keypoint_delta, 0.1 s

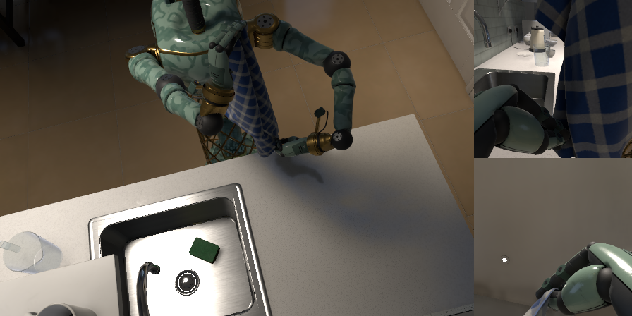R -68 594 547, 54 -21 82, -12 -98 -17, 0, tips 9 36 104, 18 37 104, 2 42 107. L 1 1062 528, -45 67 59, 81 4 58, 0, tips 11 -39 104, 18 -39 104, 4 -38 105. Camera 2182, -10 91 41, 99 11 0

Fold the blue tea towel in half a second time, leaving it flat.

R500498500500500501500500501t507529484i497484490m503486491 L500498500t505474485i498518490m500510494
